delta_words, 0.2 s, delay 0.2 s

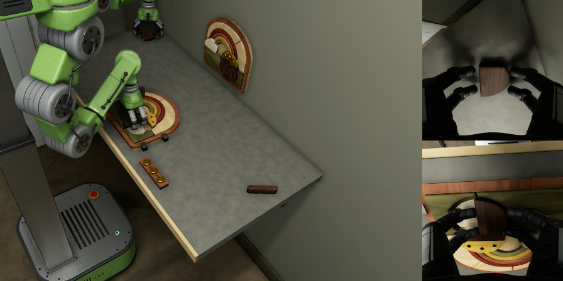R -189 961 996, 0 100 0, -58 0 81, 43, tips 18 -30 132, 18 28 130, -18 28 130, -18 -29 131. L -198 976 1599, 0 100 0, 100 0 9, 52, tips 19 34 134, 18 -35 134, -18 -34 134, -18 34 134. Base. Camera 984, 8 72 69, 99 -10 0

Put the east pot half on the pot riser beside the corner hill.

R right 0 close 15t500505498i500489495m500491497r500510497 L down 2 close 7t500498497i500505497m500504497r500495497 B500500500
